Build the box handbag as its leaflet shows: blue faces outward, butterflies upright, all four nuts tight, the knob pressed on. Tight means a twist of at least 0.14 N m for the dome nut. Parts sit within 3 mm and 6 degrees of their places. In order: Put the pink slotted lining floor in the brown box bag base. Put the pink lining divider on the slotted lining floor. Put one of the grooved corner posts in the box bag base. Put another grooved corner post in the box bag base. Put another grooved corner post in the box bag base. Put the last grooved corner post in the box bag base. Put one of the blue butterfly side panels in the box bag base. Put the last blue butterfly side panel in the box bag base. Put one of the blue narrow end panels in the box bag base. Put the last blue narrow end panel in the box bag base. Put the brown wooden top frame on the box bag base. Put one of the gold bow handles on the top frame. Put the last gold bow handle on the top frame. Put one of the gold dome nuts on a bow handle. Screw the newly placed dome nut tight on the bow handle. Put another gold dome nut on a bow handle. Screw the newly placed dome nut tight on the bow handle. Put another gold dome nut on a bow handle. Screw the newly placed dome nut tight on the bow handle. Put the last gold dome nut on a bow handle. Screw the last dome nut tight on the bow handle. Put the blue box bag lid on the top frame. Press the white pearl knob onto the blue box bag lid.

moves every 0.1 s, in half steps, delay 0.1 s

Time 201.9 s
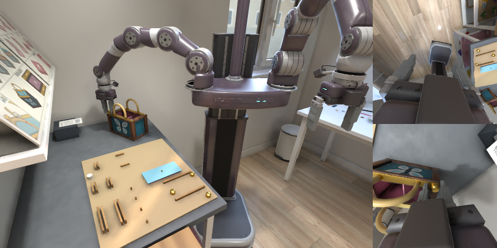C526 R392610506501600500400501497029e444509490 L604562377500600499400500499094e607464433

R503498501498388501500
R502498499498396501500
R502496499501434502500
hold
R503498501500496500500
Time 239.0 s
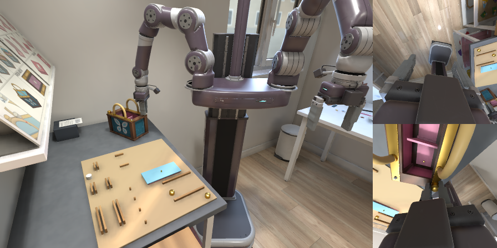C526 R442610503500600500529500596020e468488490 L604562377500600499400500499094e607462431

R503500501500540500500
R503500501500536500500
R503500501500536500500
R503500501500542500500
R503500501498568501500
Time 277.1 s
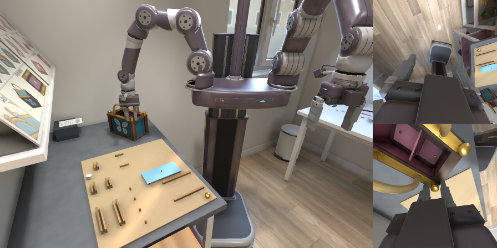C526 R430610483501600499592500540029e461490477 L604562377500600499400500499094e607461431

R501498502500388500500
R503498501500388500500
R503498501500388500500
R503498501500388500500
R503498501500390500500
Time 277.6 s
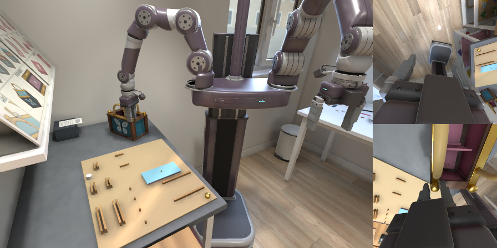C526 R429610483501600500512500599029e461490477 L604562377500600499400500499094e607461431

R503498501500390500500
R501498502500388500500
R500498500500388500500
R503498501500388500500
R503498501498388501500
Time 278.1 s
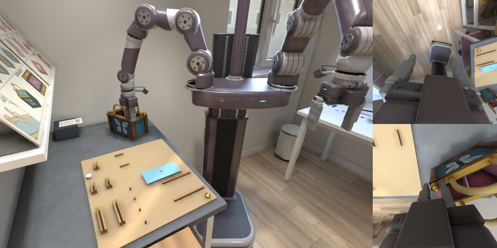C526 R429610483501600500421500561029e461490477 L604562377500600499400500499094e607461431

R503498501498388501500
R503498501500388500500e506504498 Le502500499
R501498502500388500500
R500498500500388500500
R503498501500388500500
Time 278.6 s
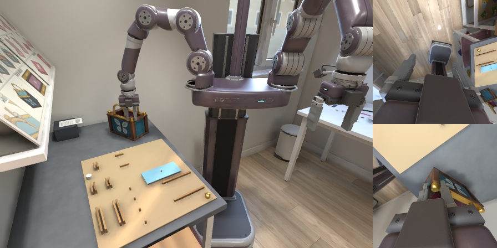C526 R429610483501600500407501462029e462491477 L604562377500600499400500499094e607461431

R503498501498396501500
R503498501498434501500
hold
hold
hold
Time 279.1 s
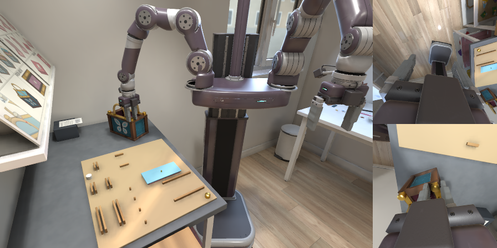C526 R430610483501600499437500423029e462490477 L604562377500600499400500499094e607461431

R501498502501546502489
R501498502501592502500
R503498501500610500500
R503498501499612498500
R503498501500612500497
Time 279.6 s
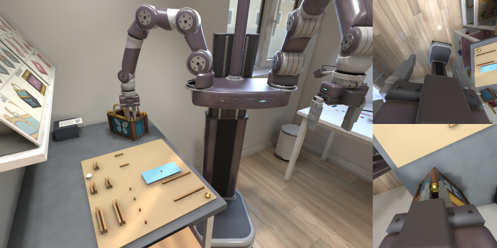C526 R429610483500600499401500485020e461490477 L604562377500600499400500499094e607461431

R503498501502614499500
R502498499502612499500
R502498499500612500500
R502498499500612500500
R503498501500612500500
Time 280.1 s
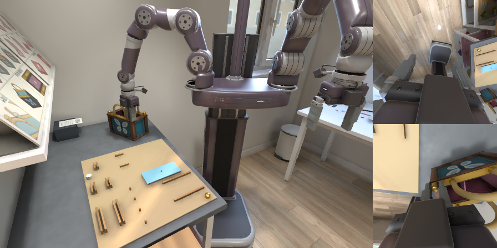C526 R430610483501600500438500578020e461490477 L604562377500600499400500499094e607461431

R503498501500612500500
R501498502500612500500
R501498502500612500500
R501498502500612500500
R500498500500612500500
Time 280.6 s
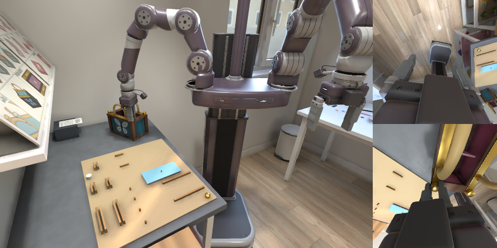C526 R430610483501600500536500593020e461490477 L604562377500600499400500499094e607461431

R500498500500612500500
R501498502500610500500
R501498502501612502500
R501498502501612502500
R501498502500612500500
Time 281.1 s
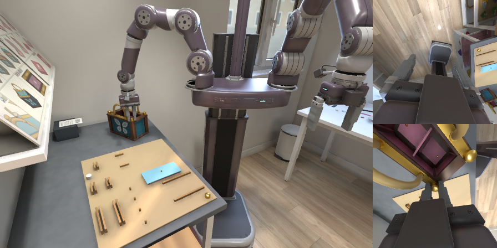C526 R429610483501600499599499516020e461490478 L604562377500600499400500499094e607461431

R503498501500612500500
R503500501500612500500
R503500501500612500500
R501500502500612500500e506504498 Le500500500
R501500502500612500500
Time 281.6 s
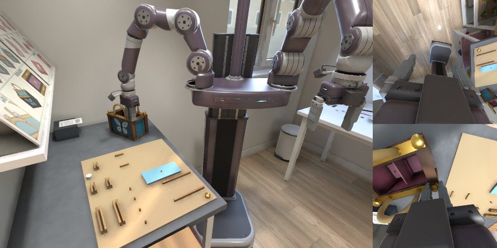C526 R429610483500600499564499423020e461490478 L604562377500600499400500499094e607461431

R501500502500596500509
R503500501500520500500
R503498501500436500500
R502498499500396500500
R500498500500388500500
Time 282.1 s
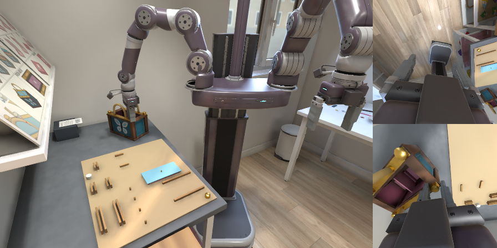C526 R429610483500600499567499426029e461490478 L604562377500600499400500499094e607461431

R503498501500388500500
R503498501500388500500
R503498501498388501500
R503498501498388501500
R503498501500388500500
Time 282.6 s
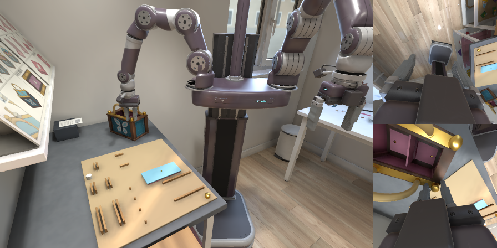C526 R429610483501600499598499520029e461490478 L604562377500600499400500499094e607461431

R503498501500390500500
R501498502498390501500
R501498502498390501500
R501498502500388500500
R503498501500388500500
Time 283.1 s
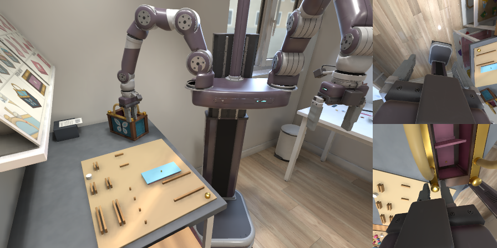C526 R429610483501600499534500594029e461491478 L604562377500600499400500499094e607461431

R503498501500388500500
R503498501501388502500
R501498502498388501500
R503498501500390500500
R503498501500388500500
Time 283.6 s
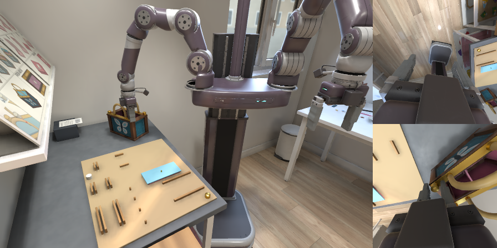C526 R430610483501600500436501577029e461490477 L604562377500600499400500499094e607461431

R502498499500388500500e506502498 Le502500499
R501498502500390500500
R501498502498390501500
R503498501498388501500
R503498501501388502500
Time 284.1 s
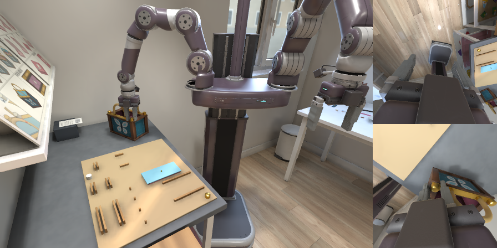C526 R429610483501600500401501484029e461491477 L604562377500600499400500499094e607461431

R500498500501388502500
R500498500498396501500
R503498501498436501500
R503498501500476500500
hold
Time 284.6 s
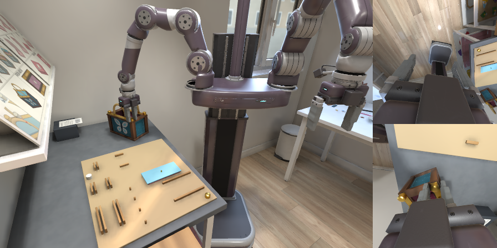C526 R429610483500600500436500424029e461490477 L604562377500600499400500499094e607461431

hold
R503498501500548500488
R503498501500594500500
R503498501500610500500
R503498501500610500500
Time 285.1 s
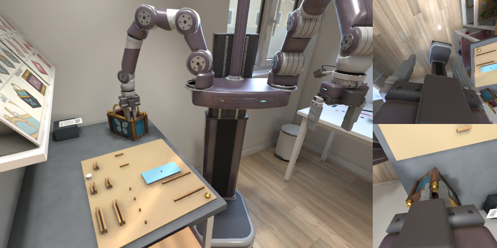C526 R429610483500600500405500467020e461490477 L604562377500600499400500499094e607461431

R503498501500612500496
R503498501500612500500
R503498501500612500500
R503498501500612500500
R501498502500612500500
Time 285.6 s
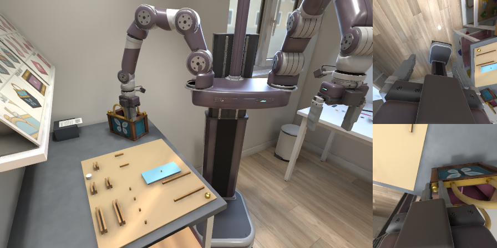C526 R429610483500600500424500565020e461490477 L604562377500600499400500499094e607461431

R501498502500606500500
R501498502500582500500
R501498502500554500500
R501498502500540500500
R501498502500536500500
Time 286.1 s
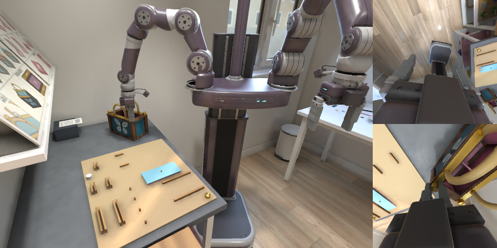C526 R430610483501600500482500598020e461490477 L604562377500600499400500499094e607461431

R501498502500536500500
R501498502500542500500
R501498502500568500500
R501498502500596500500
R501498502500608500500e506502498 Le502500499
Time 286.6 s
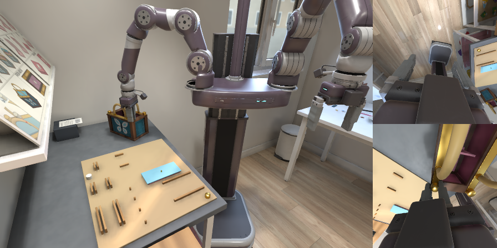C526 R430610483501600500538500593020e460490477 L604562377500600499400500499094e607461431

R501498502500610500500
R501496502500612500500
R501496502500612500500
R501496502502612499500
R502496503502610499500
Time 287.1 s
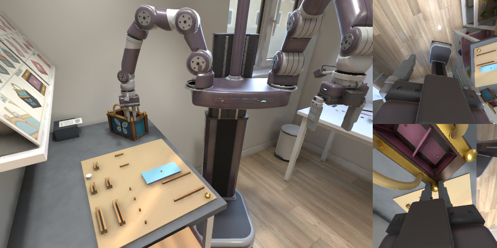C526 R429610483501600499599499515020e461491477 L604562377500600499400500499094e607461431

R502498503501610502500
R501498502501606502500
R501496502500582500500
R501496502500554500500
R501498502500498500500
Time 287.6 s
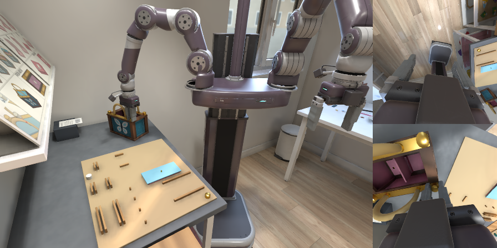C526 R429610483501600499579499439020e461490478 L604562377500600499400500499094e607461431

hold
hold
hold
hold
R503498501500498500490
hold
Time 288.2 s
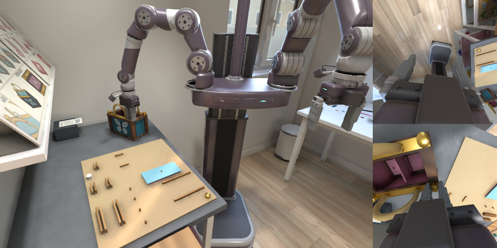C526 R429610483501600499584499446020e461490477 L604562377500600499400500499094e607461431

R503498501500500500500
R503498501500518500500
R503498501500542500500
R503498501500556500500
R503498501500560500500
